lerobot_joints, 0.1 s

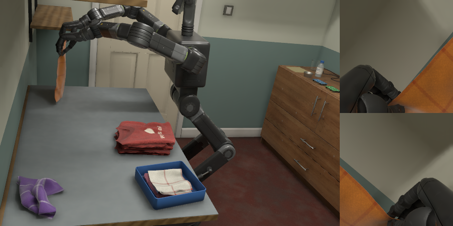R joints 126 44 -121 93 66 -37 57, 643 -206 282, 37 8 -93, 91 18 37, 0, tips 15 42 125, 23 51 126, 3 48 126, -12 47 121, -28 49 109. L joints 118 20 -110 87 56 -53 69, 645 23 279, 40 3 -92, -89 25 -38, 0, tips 14 -44 125, 23 -54 127, 4 -51 126, -12 -47 121, -27 -49 109. Torso joints 274. Base. Camera 583 1818 784, -26 -88 -40, -97 23 13
{"right_j1.pos": 125.8, "right_j2.pos": 43.8, "right_j3.pos": -120.7, "right_j4.pos": 93.3, "right_j5.pos": 66.4, "right_j6.pos": -36.7, "right_j7.pos": 57.0, "right_grip.pos": 0, "right_thumb_x.pos": 14.5, "right_thumb_y.pos": 41.6, "right_thumb_z.pos": 125.0, "right_index_x.pos": 22.6, "right_index_y.pos": 51.2, "right_index_z.pos": 125.8, "right_middle_x.pos": 3.0, "right_middle_y.pos": 48.5, "right_middle_z.pos": 125.8, "right_ring_x.pos": -12.3, "right_ring_y.pos": 46.8, "right_ring_z.pos": 121.1, "right_little_x.pos": -27.5, "right_little_y.pos": 49.1, "right_little_z.pos": 109.2, "left_j1.pos": 118.1, "left_j2.pos": 19.7, "left_j3.pos": -109.8, "left_j4.pos": 86.7, "left_j5.pos": 55.7, "left_j6.pos": -53.4, "left_j7.pos": 69.2, "left_grip.pos": 0, "left_thumb_x.pos": 14.4, "left_thumb_y.pos": -44.4, "left_thumb_z.pos": 124.6, "left_index_x.pos": 22.6, "left_index_y.pos": -54.2, "left_index_z.pos": 126.6, "left_middle_x.pos": 4.0, "left_middle_y.pos": -51.4, "left_middle_z.pos": 125.9, "left_ring_x.pos": -12.4, "left_ring_y.pos": -47.0, "left_ring_z.pos": 121.4, "left_little_x.pos": -27.5, "left_little_y.pos": -49.0, "left_little_z.pos": 108.9, "t1.pos": 274.3, "forward.pos": 0.0, "left.pos": 0.0, "turn_left.pos": 0.0}

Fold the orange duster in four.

{"right_j1.pos": 125.8, "right_j2.pos": 44.4, "right_j3.pos": -120.8, "right_j4.pos": 93.3, "right_j5.pos": 66.6, "right_j6.pos": -36.3, "right_j7.pos": 56.4, "right_grip.pos": 0, "right_thumb_x.pos": 17.6, "right_thumb_y.pos": 64.4, "right_thumb_z.pos": 115.6, "right_index_x.pos": 19.9, "right_index_y.pos": 37.9, "right_index_z.pos": 120.1, "right_middle_x.pos": 4.4, "right_middle_y.pos": 41.7, "right_middle_z.pos": 121.9, "right_ring_x.pos": -12.3, "right_ring_y.pos": 47.2, "right_ring_z.pos": 121.1, "right_little_x.pos": -27.5, "right_little_y.pos": 49.9, "right_little_z.pos": 109.2, "left_j1.pos": 118.1, "left_j2.pos": 18.9, "left_j3.pos": -109.8, "left_j4.pos": 86.2, "left_j5.pos": 55.9, "left_j6.pos": -53.7, "left_j7.pos": 69.1, "left_grip.pos": 0, "left_thumb_x.pos": 16.9, "left_thumb_y.pos": -64.9, "left_thumb_z.pos": 115.9, "left_index_x.pos": 19.9, "left_index_y.pos": -39.3, "left_index_z.pos": 121.1, "left_middle_x.pos": 4.9, "left_middle_y.pos": -44.6, "left_middle_z.pos": 122.3, "left_ring_x.pos": -12.4, "left_ring_y.pos": -46.9, "left_ring_z.pos": 121.1, "left_little_x.pos": -27.4, "left_little_y.pos": -49.4, "left_little_z.pos": 108.8, "t1.pos": 274.3, "forward.pos": 0.0, "left.pos": 1.0, "turn_left.pos": 0.0}
